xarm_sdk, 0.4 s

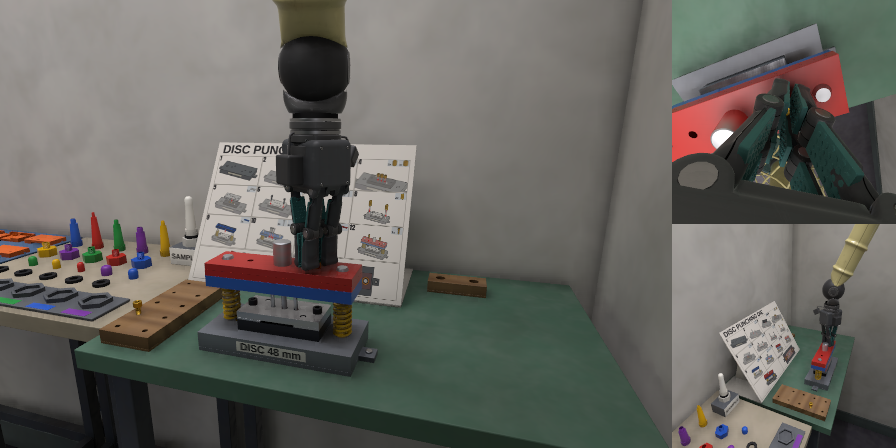R 541 -358 942, -2 1 -100, -75 -66 1, 4. Base. Camera 21 -428 1114, 97 8 -24, 8 -100 0
arm.set_servo_cartesian([540.6, -357.8, 942.1, 179.5, 0.8, -48.3])
arm.set_gripper_position(31)
base.move(0.0, 0.0, 0.0)

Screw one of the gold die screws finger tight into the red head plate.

arm.set_servo_cartesian([540.8, -357.5, 941.5, 179.6, 0.9, -48.8])
arm.set_gripper_position(152)
